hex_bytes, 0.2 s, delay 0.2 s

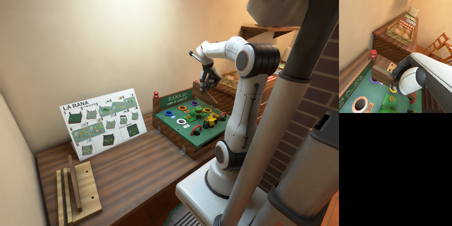R 249 436 1044, -18 98 7, 79 10 61, 7, tips 21 53 176, 33 81 177, 9 81 178, -15 61 79, -31 59 72. Base. Camera 705, 3 52 85, 100 -5 0

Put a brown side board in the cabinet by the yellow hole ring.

8029A28DA7E78067EAFFF7F87F2801800800800800800800800800800800800800800800800
